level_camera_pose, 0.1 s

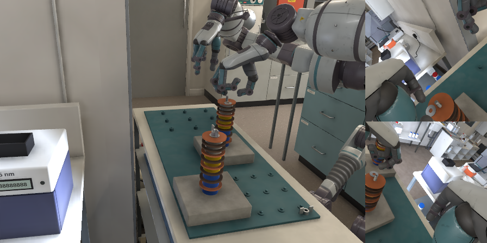R 91 244 1096, 0 100 0, -68 0 -73, 43, tips 21 14 153, 22 101 155, 8 54 92. L 161 283 886, -3 100 -1, 100 3 4, 14, tips 24 -34 133, 26 -83 135, 9 -54 93. Camera 506, 1 39 92, 100 -3 0
R523561524500600500432500427043t500500500i500500500m500500500 L540571472497600499600503504014t500500500i500500500m500500500

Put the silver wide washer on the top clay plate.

L540572471497600499600503504014
